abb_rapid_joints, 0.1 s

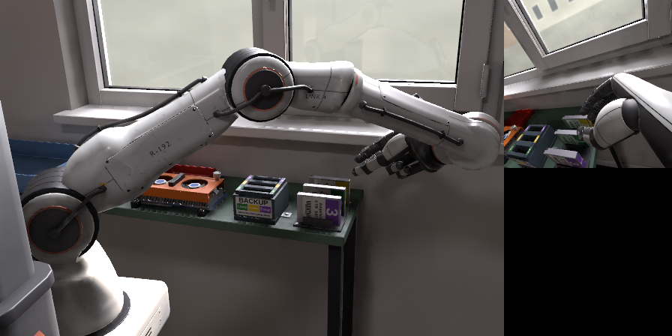R joints 64 55 59 31 106 -84, 570 -442 140, 20 80 -57, 98 -20 5, 23, tips 21 44 177, 33 89 178, 9 88 178, -14 57 94, -30 56 84. Torso joints 397. Base. Camera -539 -453 546, 91 22 -35, 22 -97 -4
MoveAbsJ [63.8,54.6,59.3,31.3,105.8,-84.2], vmax, fine, tool0;
g_MoveTo 22.9;
Set_thumb [21.0,44.3,176.8];
Set_index [33.4,88.6,178.2];
Set_middle [9.2,88.5,178.1];
Set_ring [-13.9,57.0,94.2];
Set_little [-30.2,55.6,84.4];
Set_torso [396.6];
Set_base [0.0,0.0,0.0];

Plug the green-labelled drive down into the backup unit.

MoveAbsJ [63.8,54.5,59.0,31.1,106.1,-84.0], vmax, fine, tool0;
g_MoveTo 23.0;
Set_thumb [20.9,44.6,176.5];
Set_index [33.4,88.4,178.5];
Set_middle [9.2,88.7,178.2];
Set_ring [-14.0,57.0,94.4];
Set_little [-30.0,55.6,85.2];
Set_torso [373.7];
